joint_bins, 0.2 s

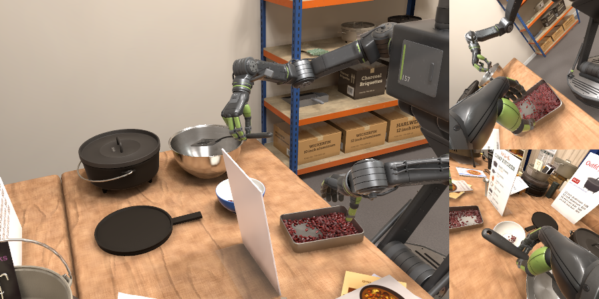R joints 61 31 -41 72 72 -73 -2, 613 -164 944, -13 24 -96, 86 51 1, 14, tips 15 32 124, 24 61 125, 6 60 125, -10 43 56, -22 42 51. L joints 62 40 -52 59 111 -94 -90, 518 242 890, -3 -20 -98, 23 95 -20, 56, tips 15 -11 124, 21 -82 125, 4 -82 125, -13 -82 122, -27 -84 109. Torso joints 405. Camera 1132 1054 1558, -31 -84 -45, -93 37 -5

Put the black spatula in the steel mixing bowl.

127 124 138 98 149 127 108 0 128 128 128 128 128 128 128 128 128 128 128 128 128 128 128 128 128 128 129 128 128 128 148 128 128 128 128 128 128 128 128 128 128 128 128 128 128 128 128
